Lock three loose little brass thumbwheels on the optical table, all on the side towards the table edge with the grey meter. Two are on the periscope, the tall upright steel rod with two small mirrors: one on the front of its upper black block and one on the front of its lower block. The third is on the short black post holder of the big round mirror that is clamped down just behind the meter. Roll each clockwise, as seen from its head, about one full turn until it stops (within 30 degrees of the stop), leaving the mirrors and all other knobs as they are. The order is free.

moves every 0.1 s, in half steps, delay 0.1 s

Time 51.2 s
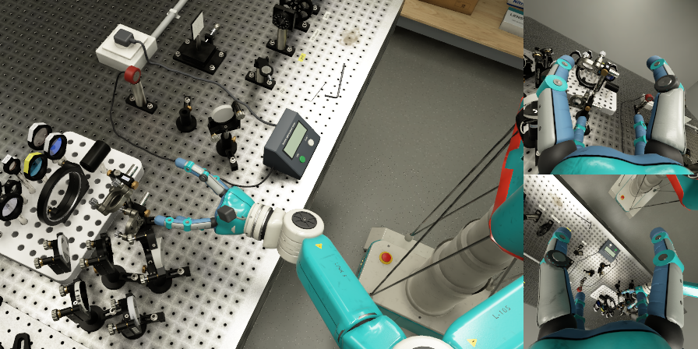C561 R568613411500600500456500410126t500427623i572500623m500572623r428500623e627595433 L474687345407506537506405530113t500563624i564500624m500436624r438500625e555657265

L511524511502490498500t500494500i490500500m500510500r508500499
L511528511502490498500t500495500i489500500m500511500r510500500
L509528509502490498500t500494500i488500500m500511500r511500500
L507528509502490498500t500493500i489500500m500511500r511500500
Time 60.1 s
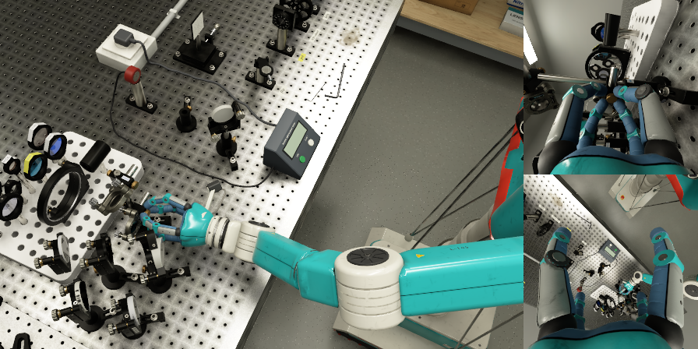C561 R568613411500600500456500410126t500427623i572500623m500572623r428500623e627595433 L454717349404505529528543586015t500514622i516500622m500485622r484500622e545665296

L502498500600496471500
L502498498600496471500t500501500m500499500r499500500
L502498498598496471500
L502498500598494471500t500502500i501500500m500498500
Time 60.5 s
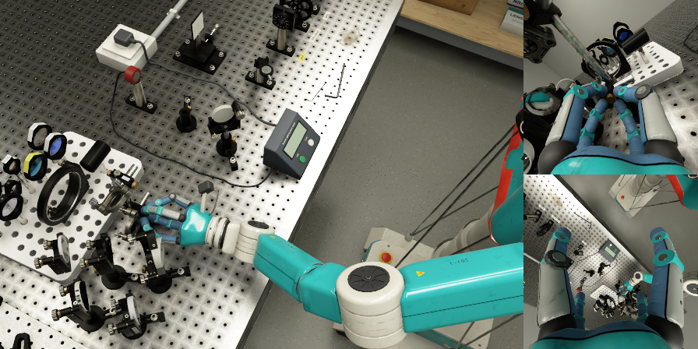C561 R568613411500600500456500410126t500427623i572500623m500572623r428500623e627595433 L454717349404505529524458587016t500515622i515500622m500485622r484500622e547672291

L502496500600494471500t500502501i502500501m500498501r499500501
L502496500600496471500
L502496498598496473500r499500500
L502498498592496474500t500501501e511526491
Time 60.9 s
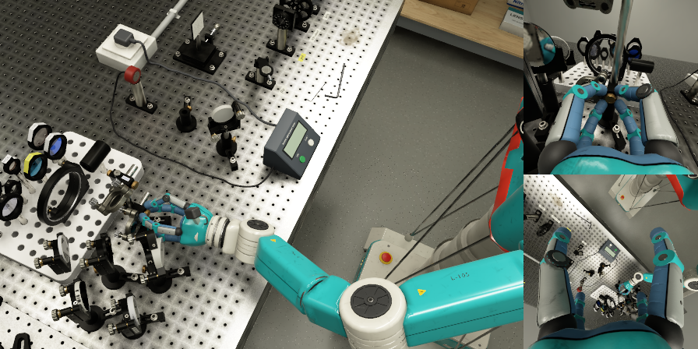C561 R568613411500600500456500410126t500427623i572500623m500572623r428500623e627595433 L454717349404505529508410543020t500517622i517500623m500483623r483500623e549678287

L502498500559498484500i501500500m500499500
L502496502522498494500r499500500
hold
hold
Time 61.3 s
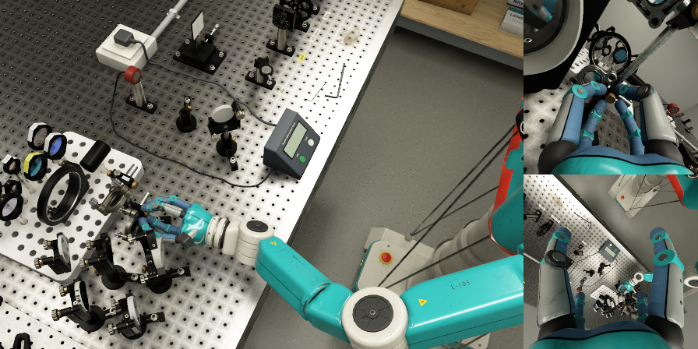C561 R568613411500600500456500410126t500427623i572500623m500572623r428500623e627595433 L454717349404505529497400509022t500518623i518500623m500482623r482500623e550680287

Lt500495500i496500500m500504500r503500500
Li495500500r504500500
Lt500495500i495500500m500505500r504500500
Li496500500m500504500r504500500
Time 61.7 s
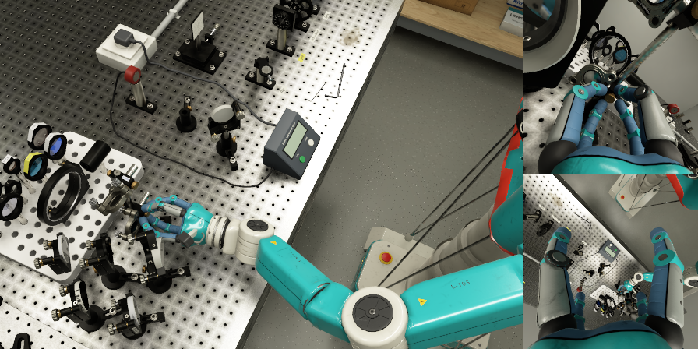C561 R568613411500600500456500410126t500427623i572500623m500572623r428500623e627595433 L454717349404505529497400509014t500513623i514500623m500486623r485500623e550680287

Lt500496498i495500497m500505498r505500498
Lt500493496i490500494m500510495r509500495
Lt500492495i488500493m500512493r510500494
hold
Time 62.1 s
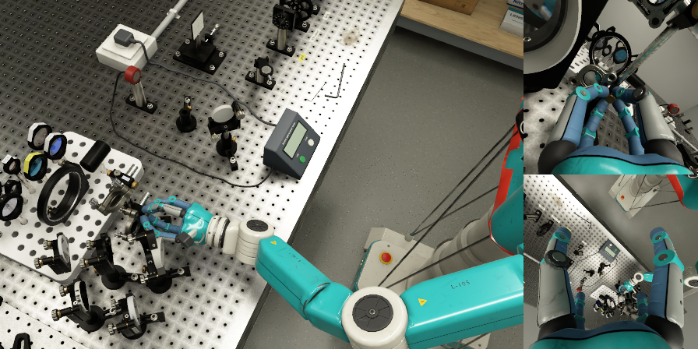C561 R568613411500600500456500410126t500427623i572500623m500572623r428500623e627595433 L454717349404505529497400509010t500511622i512500622m500488622r488500621e550680287

Lt500492496r509500495
Li488500494
L504496498492500501500m500511494
L504496498459502513500
L502496498422504523500i487500493m500513493r510500495
L502496500404506528500t500491495i486500492m500514492r512500494
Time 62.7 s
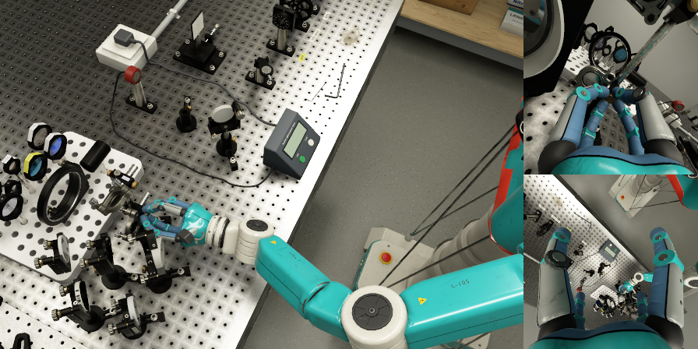C561 R568613411500600500456500410126t500427623i572500623m500572623r428500623e627595433 L454717349404505529504405530010t500511622i512500622m500487622r488500622e549678288

L502498498400506529500t500490494i484500490m500518489r515500491
L500498498400504529500t500490494i482500489r517500490
L500498498400504529500e489466519
L500496498400504529500
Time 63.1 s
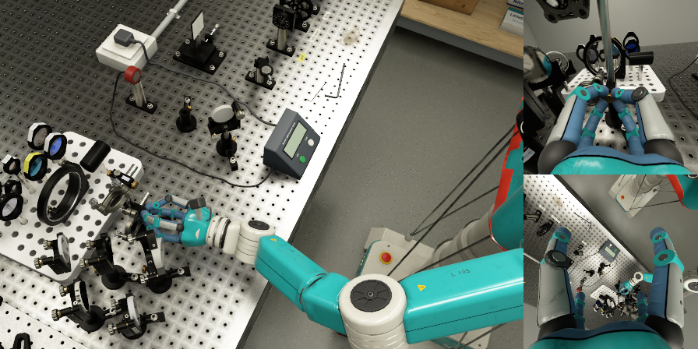C561 R568613411499600500456500410126t500427623i572500623m500572623r428500623e627595433 L455717349404505529523452585009t500510622i513500623m500487623r487500622e547671291

L500496498400504531500t500494497i488500493m500512493r511500494
L500496498402504529500t500492496i488500493m500514492r511500493
L500496498402504529500t500493496i490500495m500512493r509500495
L500496498400504529500
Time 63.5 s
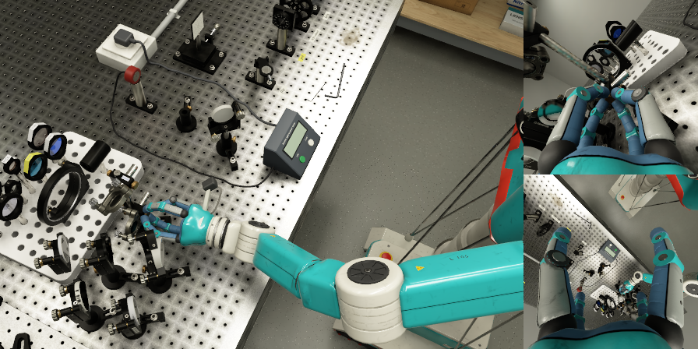C561 R568613411500600500456500410126t500427623i572500623m500572623r428500623e627595433 L455717349404505529529528591010t500511622i512500622m500487622r488500622e545666296

L500496500406504528500t500490494i486500493m500512493r512500493e494472532
L500496502443502516500t500488493i483500491m500512493r514500492
L500496502480500505500t500486492i482500490m500514493r516500491
L500496500496500500500i483501490
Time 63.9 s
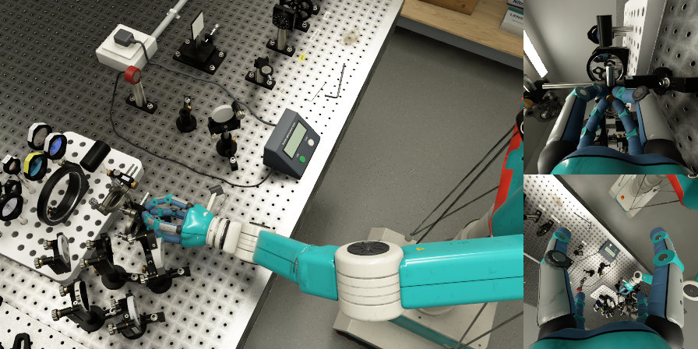C561 R568613411499600500456500410126t500427623i572500623m500572623r428500623e627595433 L455717349404505529523575562010t500512622i513500622m500489621r487500622e544662300

Li483501490r516501490
Li483501490m500513492r516501491
Lt500488493i485501492m500511493r514501492
Lt500495497i493500497m500505497r506500497
Lt500501500i501500500m500499500r499500500
Lt500502500i502500500m500498500r498500500
Lt500503500i504500500m500497500r497500500
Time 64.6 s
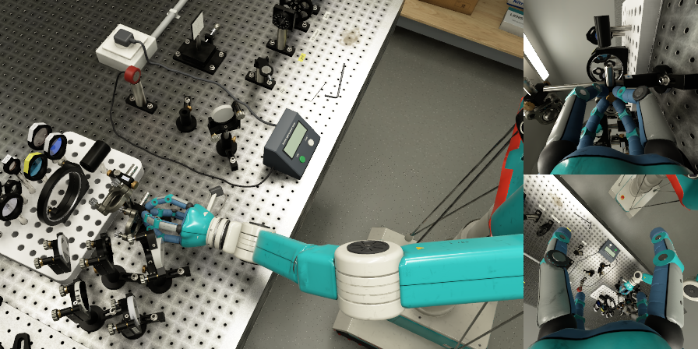C561 R568613411500600500456500410126t500427623i572500623m500572623r428500623e627595433 L455717349405505529523575562013t500514623i514500622m500487622r486500622e544662300

hold
hold
L500498500i501500500r500500499
Lt500501500r501500500
Lt500502500i499500500
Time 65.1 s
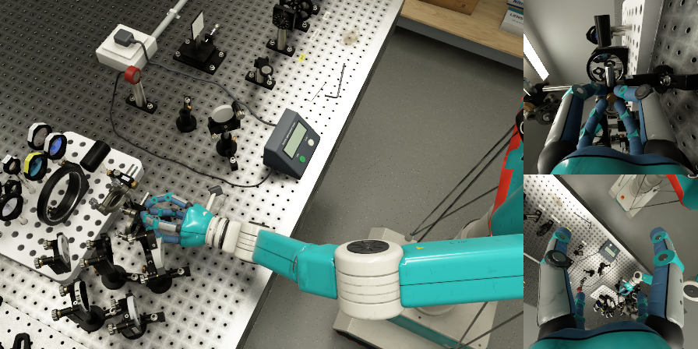C561 R568613411500600500456500410126t500427623i572500623m500572623r428500623e627595433 L454717349404505529523575562016t500515622i517500622m500485622r484500622e544662300

L502498500504500498500
L502498500535498490500t500502501
L502498500572496479500t500500501
L502498498592496472500t500499500
L502496498598496471500t500499500m500499500r499500500
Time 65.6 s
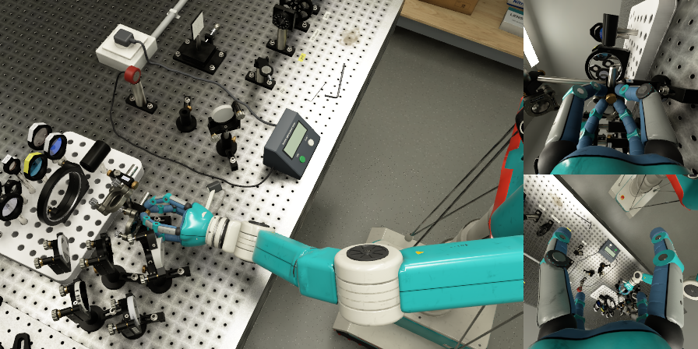C561 R568613411500600500456500410126t500427623i572500623m500572623r428500623e627595433 L454717349404505529528546584018t500517623i516500622m500485622r485500622e545665296

L502496500600496471500t500501500i501500500m500498500
L502496498600494473500i501500501m500498501r498500501
L502498498598494473500i502500501m500498501
L502498500598496471500
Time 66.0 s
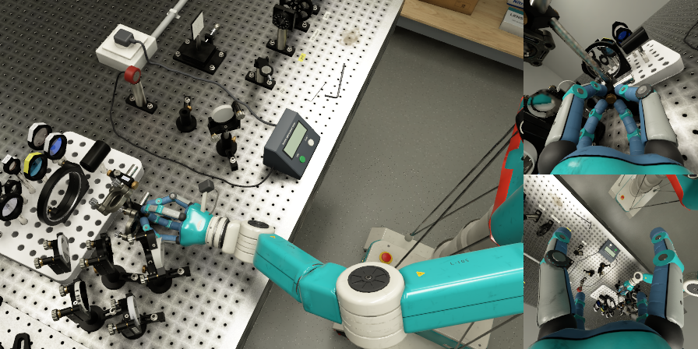C561 R568613411500600500456500410126t500427623i572500623m500572623r428500623e627595433 L454717349404505529526470592020t500517623i517500623m500484622r483500623e547672291

L502498500600496471500r499500500e509526487
L502496498600496471500m500499500
L502496500600496471500
L502498498596494472500
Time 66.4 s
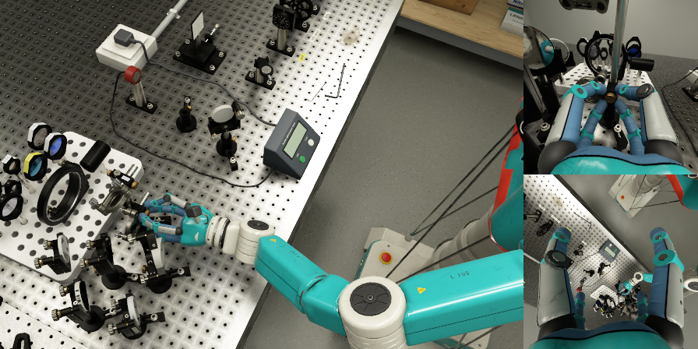C561 R568613411500600500456500410126t500427623i572500623m500572623r428500623e627595433 L454717349405505529506407537022t500518623i518500623m500483623r482500623e549678287

L502498500565496482500
hold
L502496500504500498500
hold
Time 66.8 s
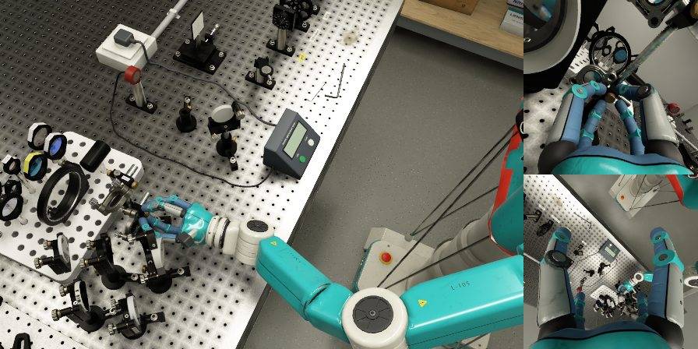C561 R568613411500600500456500410126t500427623i572500623m500572623r428500623e627595433 L454717349404505529498400509022t500518623i518500623m500482623r482500623e550681287

L502496498500500500500
Lt500498500i498500500m500502500r502500500
Lt500496500i495500500m500504500r505500500
Lt500496500
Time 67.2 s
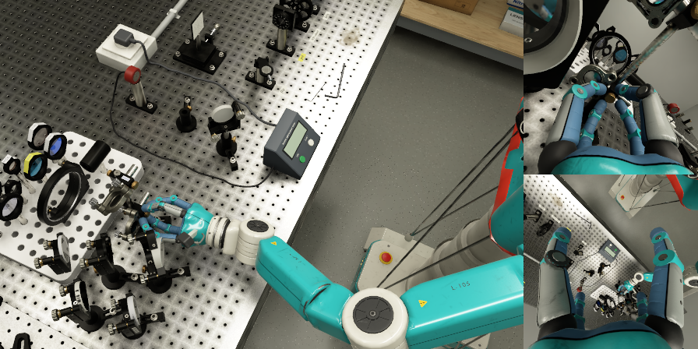C561 R568613411500600500456500410126t500427623i572500623m500572623r428500623e627595433 L454717349404505529497400509019t500516623i516500623m500484623r484500623e550681286

Lt500495500i495500500m500504500r505500500
Lt500498500i498500500r502500500
Lt500496498i492500496m500507497r507500496
Lt500489493i482500489m500517490r518500489
Lt500483488i474500481m500525482r526500481
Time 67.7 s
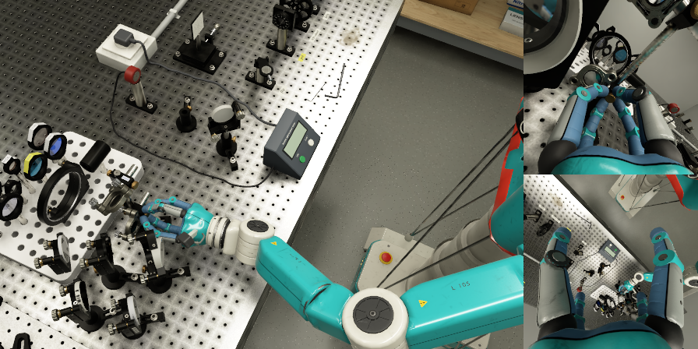C561 R568613411500600500456500410126t500427623i572500623m500572623r428500623e627595433 L454717349404505529497400510011t500512623i512500623m500487623r488500623e550681286

Lt500483489i474500481m500525482
Lt500484490i475500482r524500483
hold
hold
L504496500498500502500
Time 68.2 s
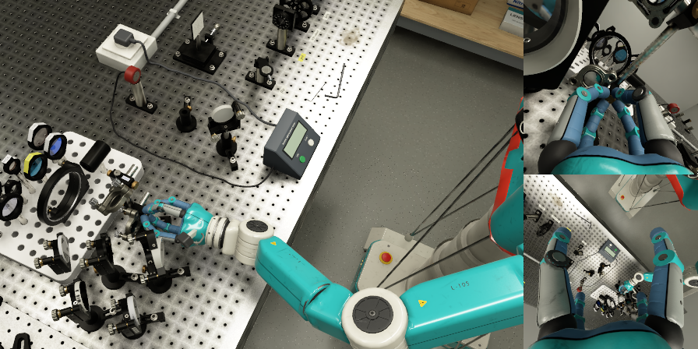C561 R568613411500600500456500410126t500427623i572500623m500572623r428500623e627595433 L454717349404505529497400509009t500511621i511500622m500488622r489500622e550681286

L504496500465502512500
L504496500422504523500
L502496498400504529500
L502496498396504531500e485464519
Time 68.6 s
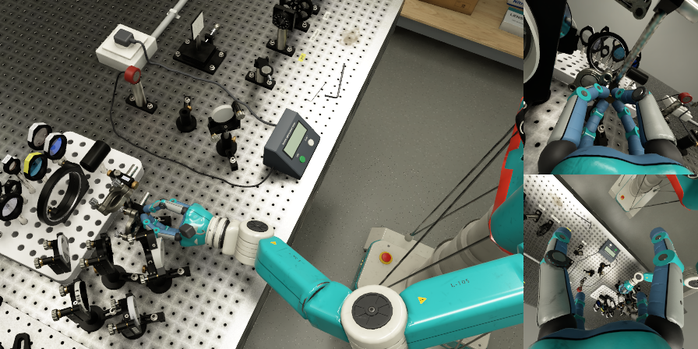C561 R568613411500600500456500410126t500427623i572500623m500572623r428500623e627595433 L455717349405505530512415552011t500509621i513500623m500485623r488500622e549677288

L500498496392504533500
L498500494394504533500i472500480m500530479r526500481
L499498492394504533500t500492494r524500482
L497498488394502533500t500496497
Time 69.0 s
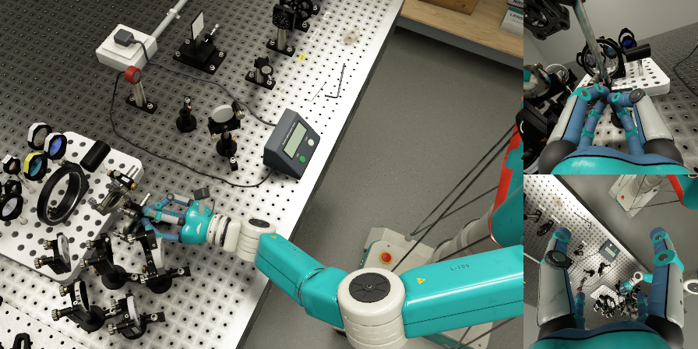C561 R568613411500600500456500410126t500427623i572500623m500572623r428500623e627595433 L455717351405505530528472592007t500500616i511500622m500479625r490500622e546670292

L495498486394502531500i476500484m500536478e490468527
L495494482392502533500i477500483r523500483
L497490486396502533500
L497490492398502533500m500534479r521500484
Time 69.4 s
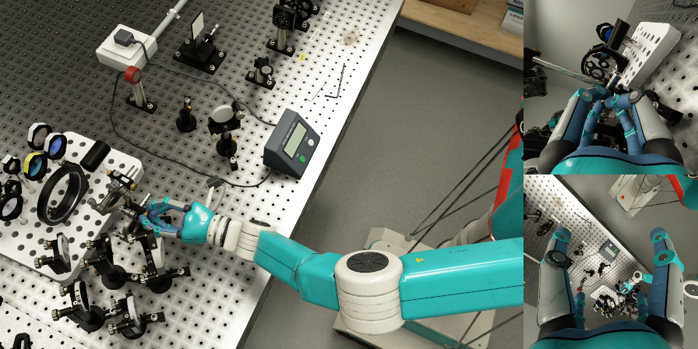C561 R568613411500600500456500410126t500427623i572500623m500572623r428500623e627595433 L455718350405506530527559576006t500499613i508500621m500479625r492500621e544664298

L498488494430502523500m500535478
L500484498471502510500
Lt500502503i480500485r520500485
hold
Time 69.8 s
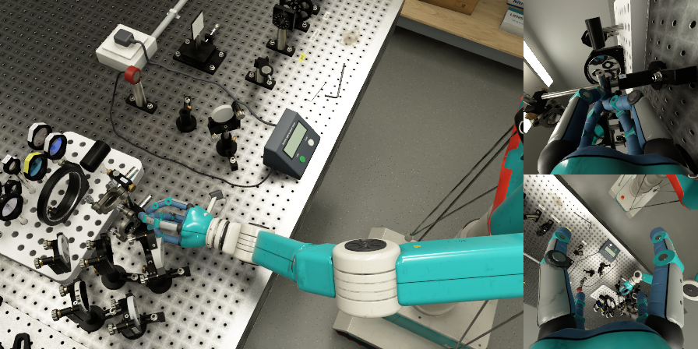C561 R567613411500600500456500410126t500427623i572500623m500572623r428500623e627595433 L455719349405506529522582553003t500496611i507500620m500479625r493500620e544662300

Lt500502502
L504482498t500505504i485500489m500530482r515500489
L506482498t500515509i499500497m500517491r502500497
L510482497t500522511i511500502m500504497r489500502
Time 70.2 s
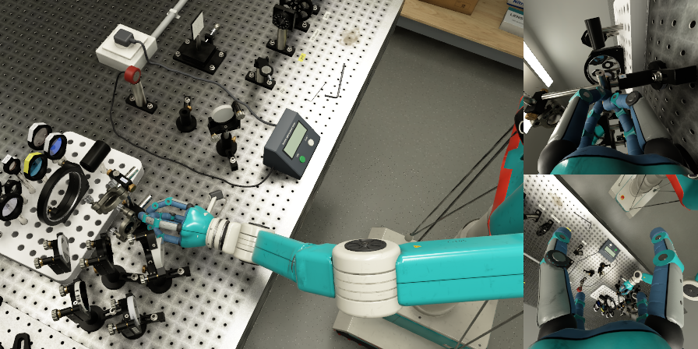C561 R567613411500600500456500410126t500427623i572500623m500572623r428500623e627595433 L455719349405506529522582553005t500497612i507500620m500479625r492500621e544662300

L517482493t500522511i513500503m500501498r487500503
L517486485r490500502
L519492485m500498500r494500500
L520510495498500498500m500499500r498500499
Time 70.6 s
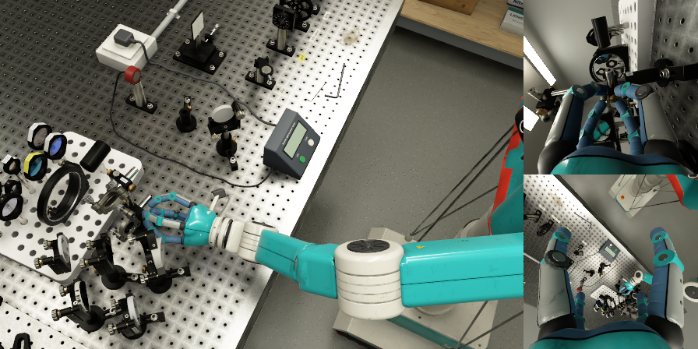C561 R568613410499600500456500410126t500427623i572500623m500572623r428500623e627595433 L457715348404504529520582553024t500518623i519500623m500481623r479500624e544659298

L516508497500500498500t500502500i501500500r501500499
L512504497531498490500r502500500
L508500497570496479500
L504500498590496472500
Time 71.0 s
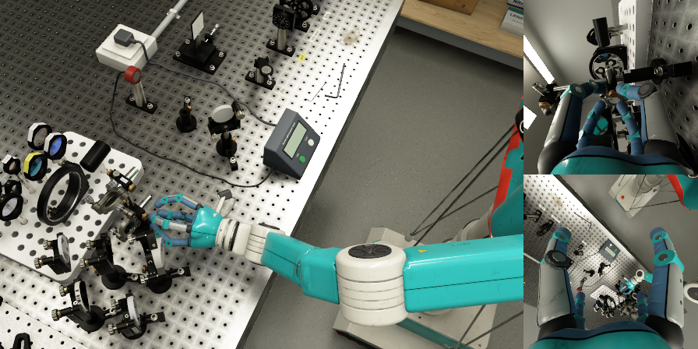C561 R568613411500600500456500410126t500427623i572500623m500572623r428500623e627595433 L460716348404505529523572566026t500520623i520500623m500480623r479500623e545660295

L502500500594496472500
L502500500594496472500e508524476
L502498500594496472500
L502496498594496472500
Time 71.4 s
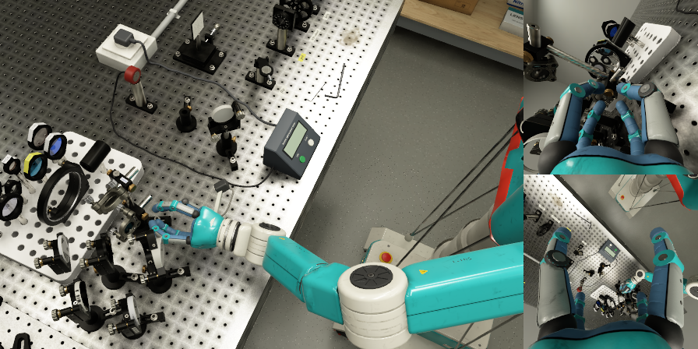C561 R568613411500600500456500410126t500427623i572500623m500572623r428500623e627595433 L460717348404506529529506595026t500520623i520500623m500480623r480500623e546666289

L502496498594496474500
L502498500594496472500
L502498500592496474500
L502496498563496482500
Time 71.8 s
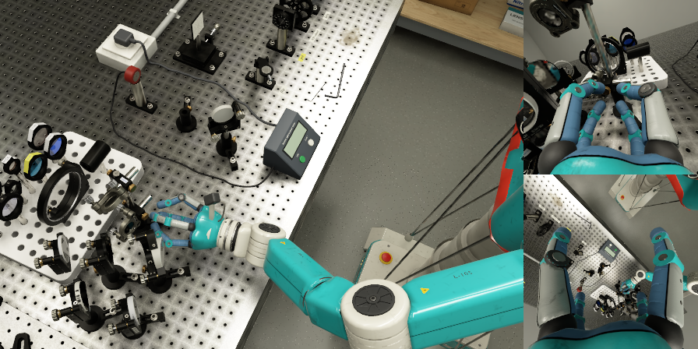C561 R568613411500600500456500410126t500427623i572500623m500572623r428500623e627595433 L460716348404506529519438576026t500520623i520500623m500480623r480500623e548673285

L502498498524498494500
L502496500
L502496500500500500500
L502496500
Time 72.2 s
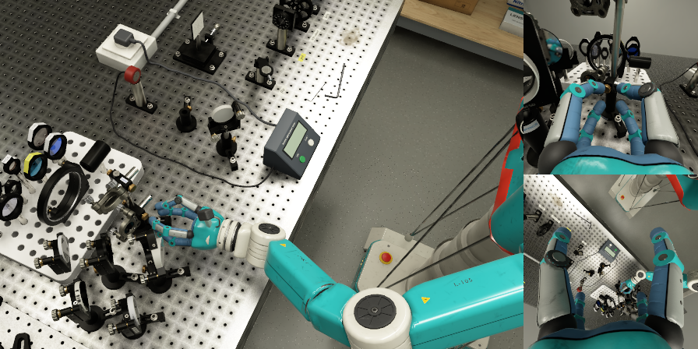C561 R568613411500600500456500410126t500427623i572500623m500572623r428500623e627595433 L460717347404505529514423562026t500520623i520500623m500480623r480500623e549674284

L502496500500502500500t500499500i498500500m500502500r502500500
L496496498500508500500t500497499i495500498m500505498r506500498
L491498491500514500500t500499500i499500500m500501500r502500500e500494494
L487498489500516500500t500496498i493500497m500507497r507500497
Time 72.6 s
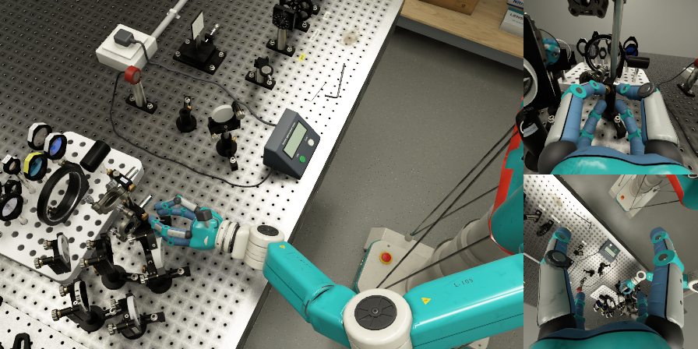C561 R568613411499600500456500410126t500427623i572500623m500572623r428500623e627595433 L458717347407505535519423561022t500519622i517500622m500483622r483500623e549673283

L484496493500514500500t500500501i501500501m500499501r499500501
L486500499500508500500t500497499i494500498m500506498r506500498
L486500505t500491496i487500493m500513493r514500493
L488498505t500501501i502500501m500497501r497500501
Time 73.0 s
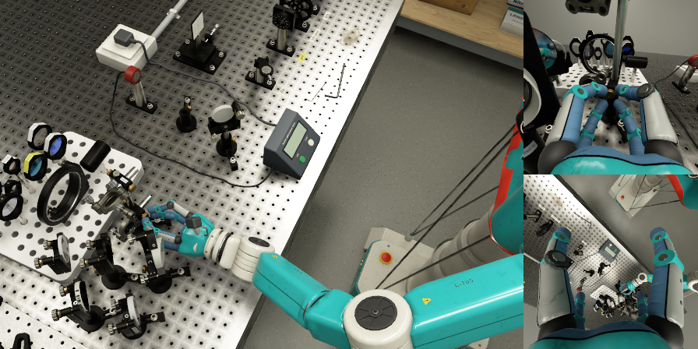C561 R568613411500600500456500410126t500427623i572500623m500572623r428500623e627595433 L455717347408505540522423560009t500513620i511500620m500490619r491500619e549674284

L492496503
L494496504i508500504m500491504r490500504
Li507500503m500496502
Li502500501r498500501
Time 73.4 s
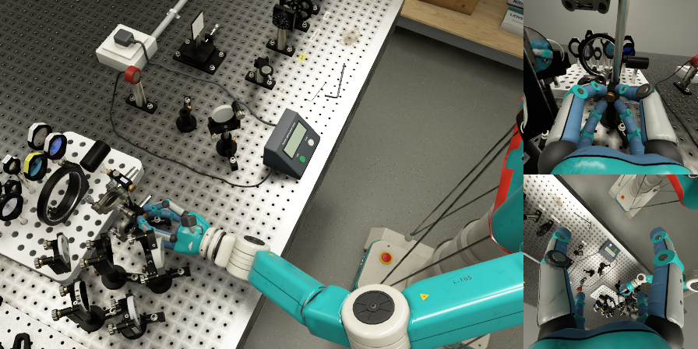C561 R568613411500600500456500410126t500427623i572500623m500572623r428500623e627595433 L453717348408505540522423560022t500518623i519500623m500482623r481500623e549674286

hold
Lt500497500i497500500m500502500r503500500
Lt500495500i494500500m500505500r506500500
Lt500495500m500505500
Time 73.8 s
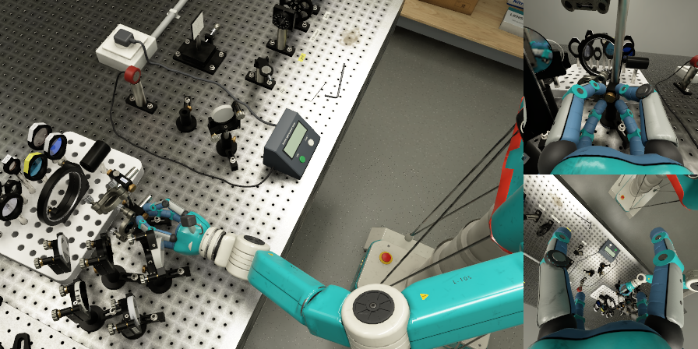C561 R568613411500600500456500410126t500427623i572500623m500572623r428500623e627595433 L454717348408505540522423560020t500517624i517500624m500483623r483500624e549674286

Lt500498499i498500499m500502499r502500499
Lt500494496i492500495m500507495r509500495
Li492500495m500508495
Lt500492497i491500496m500509496r509500496
Lt500493498i489500495m500510496r510500496
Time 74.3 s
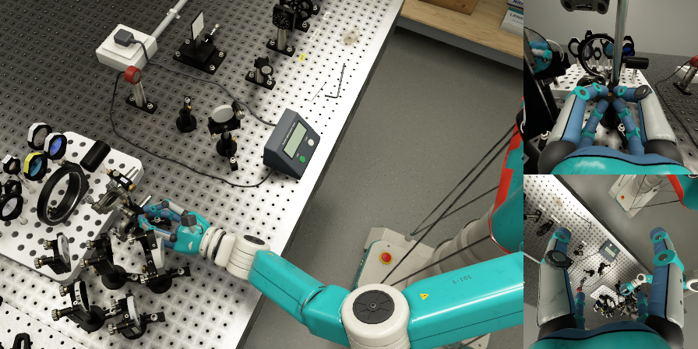C561 R568613411500600500456500410126t500427623i572500623m500572623r428500623e627595433 L454717348409505540522423560012t500512621i514500622m500486622r487500622e549674286

Lt500494498i488500494m500511495r511500495
Lt500493497i487500494m500513494r513500494
Lt500493496i486500492m500514492r514500492
L500496502t500492496i485500492m500515492r515500492
L502496504t500491495i483500491m500516491r516500491
L504496506500498500500t500490494i482500489m500517490r518500489
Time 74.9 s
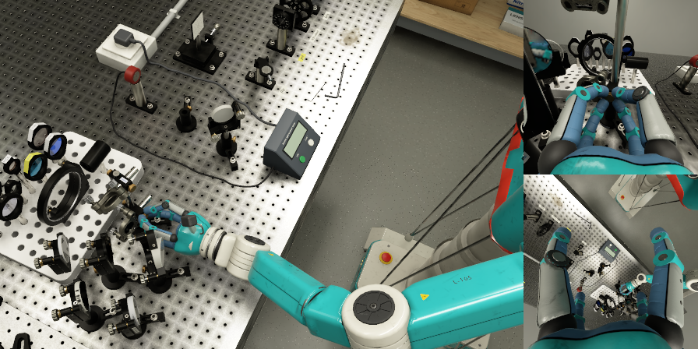C561 R568613411500600500456500410126t500427623i572500623m500572623r428500623e627595433 L454717347409505540522423560011t500511622i513500623m500487622r487500623e549674286

L503496508500496500500t500489494i481500489m500518489
L505496510500496500500
L507496513
L507496515500498500500
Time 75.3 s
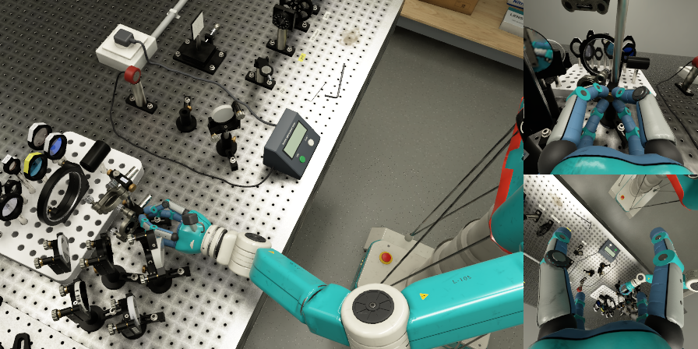C561 R568613410500600500456500410126t500427623i572500623m500572623r428500623e627595433 L454717348408505538520423561010t500511622i513500623m500487622r487500623e549674286

L507496515500498500500
hold
L505496512500500500500
hold
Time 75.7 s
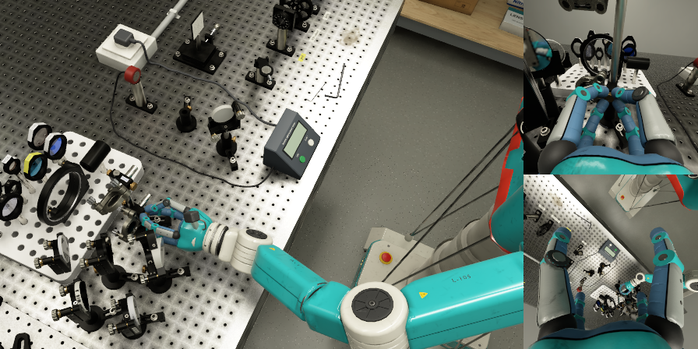C561 R568613410500600500456500410126t500427623i572500623m500572623r428500623e627595433 L454717348407505536519423561010t500511622i513500623m500487622r488500623e548674287

hold
L507496513
L507496515
L507496515500500500500
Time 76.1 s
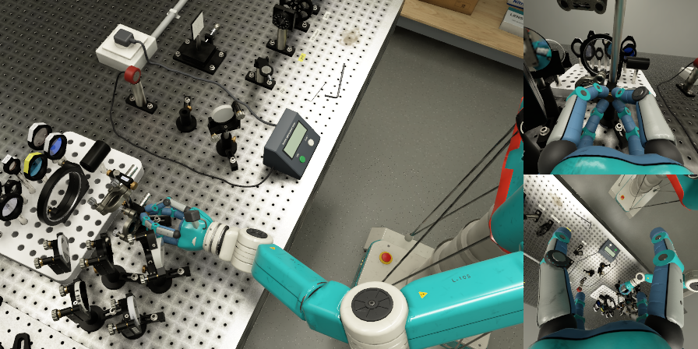C561 R568613410500600500456500410126t500427623i572500623m500572623r428500623e627595433 L455717349407505536519423561010t500511622i513500622m500487622r488500623e548674287

L507496515
hold
hold
L503496508
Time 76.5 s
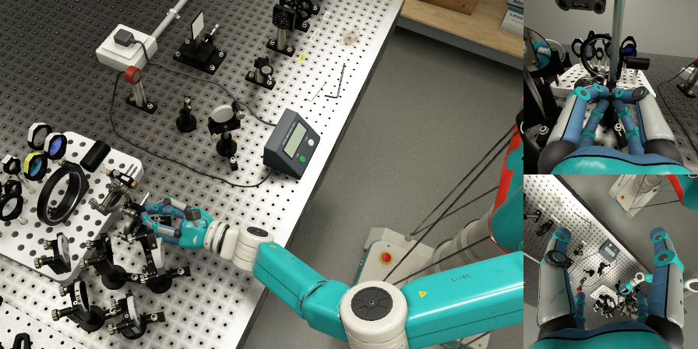C561 R568613410500600500456500410126t500427623i572500623m500572623r428500623e627595433 L455717349406505535519423561009t500510621i512500622m500487622r490500622e548674287

L502496502
L500496500i483500490m500519489r515500491
L500498498t500492495i486499492m500516491r512499493
Lt500493496i488499494m500514492r510499494
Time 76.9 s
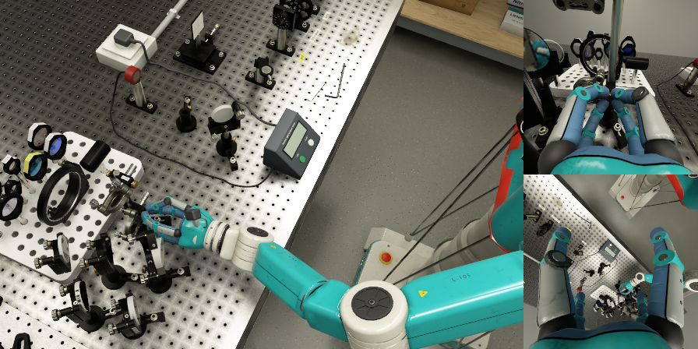C561 R568613411500600500456500410126t500427623i572500623m500572623r428500623e627595433 L455717349407505536519423561009t500510621i512500622m500487622r489500622e548674287

Lt500494497m500513493r510499495
Li489499495r510499495
Li489499495r510499495
L500496498496500502500
L500496498475500508500
L500496500451502517500
L500496500440504522500t500492495i488499494m500514492r511499494
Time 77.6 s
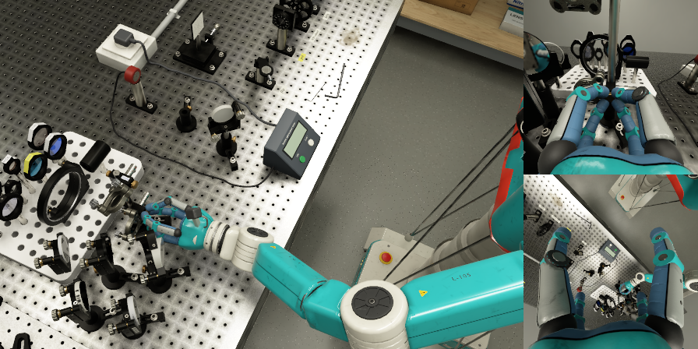C561 R568613411500600500456500410126t500427623i572500623m500572623r428500623e627595433 L455717349407506535524437574010t500511622i512500622m500487622r489500622e548673288

L500496500440504524500t500490494i486499493m500516491r513499493
L500496500442502522500t500489493i484499491m500517489r515499491
L500496500446502520500i484499491m500517490r516499491
L500496500465502514500r516499491e495486512
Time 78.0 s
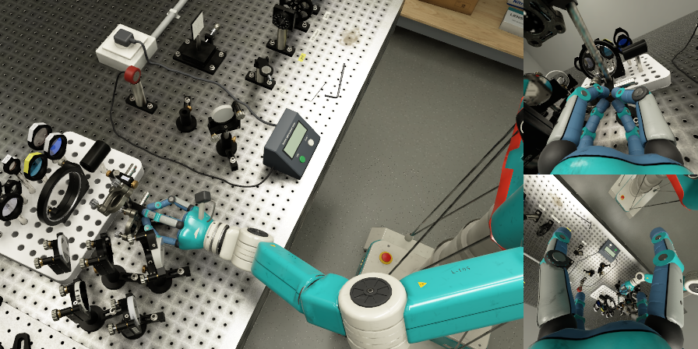C561 R568613411500600500456500410126t500427623i572500623m500572623r428500623e627595433 L455717349407505535533473591009t500511622i511500622m500488622r489500622e547670290

Li485499492r516499491
hold
hold
L500496500492500503500
